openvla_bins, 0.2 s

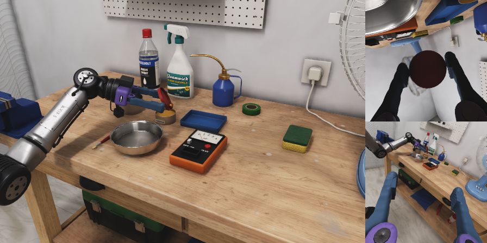R 37 170 173, -13 -32 94, 99 -12 10, 100. L -63 -59 873, 97 22 9, 3 -47 88, 69. Camera 477, -2 -88 -47

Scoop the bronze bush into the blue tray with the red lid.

128 128 128 128 128 128 255 147 117 152 127 121 126 153
